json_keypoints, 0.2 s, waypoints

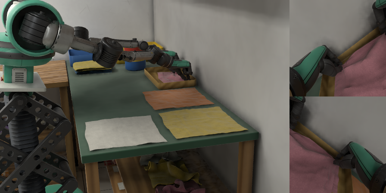R 758 4 23, 38 -2 -92, 92 -4 38, 0, tips 16 41 126, 17 54 126, 6 45 63, -10 43 56, -22 42 51. L 789 188 27, 38 -11 -92, -89 23 -39, 0, tips 15 -32 124, 21 -45 124, 4 -48 124, -13 -47 122, -27 -49 109. Base. Camera -88 -1597 533, 34 89 -31, 93 -37 -4
{"right": {"points": [712.6, 6.8, 134.4, 749.2, 4.9, 19.7, 767.6, 4.1, 27.3], "thumb": [16.2, 40.9, 125.6], "index": [17.1, 54.5, 126.5], "middle": [6.3, 45.1, 62.8], "ring": [-9.8, 43.4, 55.6], "little": [-21.7, 41.6, 50.9]}, "left": {"points": [744.0, 201.3, 137.4, 780.4, 190.7, 23.1, 798.2, 186.0, 31.0], "thumb": [14.9, -32.2, 124.4], "index": [21.2, -45.0, 123.8], "middle": [3.5, -48.3, 124.4], "ring": [-12.7, -47.1, 121.6], "little": [-27.1, -49.1, 109.4]}, "base": [0.0, 0.0, 0.000]}

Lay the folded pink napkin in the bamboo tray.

{"right": {"points": [710.7, 6.5, 136.5, 747.3, 4.5, 21.8, 765.7, 3.7, 29.4], "thumb": [15.2, 39.4, 124.1], "index": [16.5, 55.0, 125.0], "middle": [6.3, 43.6, 68.3], "ring": [-9.8, 40.4, 60.2], "little": [-20.7, 40.6, 53.9]}, "left": {"points": [742.1, 201.4, 139.1, 778.4, 191.2, 24.7, 796.2, 186.5, 32.5], "thumb": [15.4, -34.3, 123.4], "index": [21.2, -55.1, 125.3], "middle": [3.6, -57.4, 125.0], "ring": [-13.2, -58.2, 122.1], "little": [-28.2, -58.2, 109.9]}}
